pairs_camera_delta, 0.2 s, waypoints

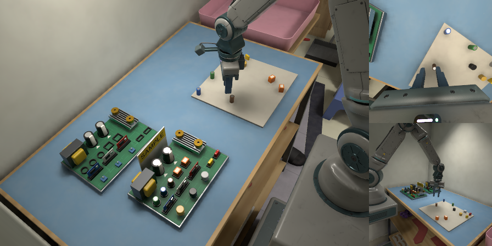R 140 -120 987, 7 65 76, -1 -76 65, 27. Base. Camera 774, -6 -65 -76

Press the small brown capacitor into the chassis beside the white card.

position x=+19 y=+8 z=+27 rotation rx=+0.2 ry=+1.6 rz=+1.9 | base forward=+0 left=+0 turn_left=+0.0
